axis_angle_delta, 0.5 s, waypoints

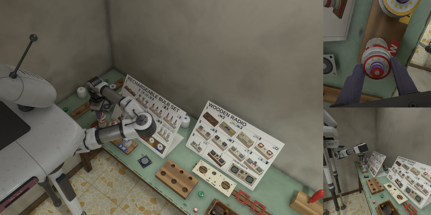R 527 112 116, 0 -1 -100, -86 -50 1, 42. Base. Camera -18 -660 1199, 56 37 -74, 62 -78 7

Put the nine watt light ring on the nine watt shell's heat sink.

position: 0.0 0.1 0.2; rotation: -0.06 -0.58 -0.81 0.1; gripper: 5.7
